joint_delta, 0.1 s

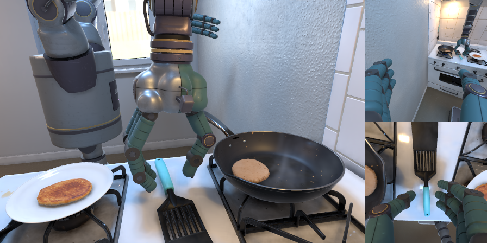R joints 5 57 -72 104 55 45 77, 386 -712 977, -10 -4 -99, -98 -16 11, 61, tips 0 -48 232, 37 47 235, 0 41 235, -37 47 235. L joints 15 22 -9 125 72 61 -62, 611 99 1294, 35 -88 -32, -93 -37 -1, 202, tips 0 120 232, 37 -117 234, 0 -117 234, -37 -117 234. Torso joints 255. Camera 375 -1164 1248, 10 94 -34, 99 -13 -5

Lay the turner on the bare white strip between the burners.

R463475461510467522519493t500507500i500500500m500500500r500500500 L500500500501500500499500
